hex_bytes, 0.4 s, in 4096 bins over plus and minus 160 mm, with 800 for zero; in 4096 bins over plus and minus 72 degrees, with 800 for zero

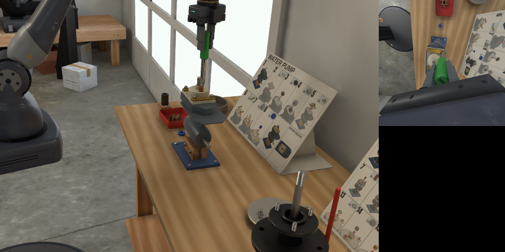R 62 345 1283, -1 100 0, 74 1 67, 26. Base. Camera 700, 2 43 90, 100 -4 0

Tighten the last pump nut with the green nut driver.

80A805835800800800FFF800800800
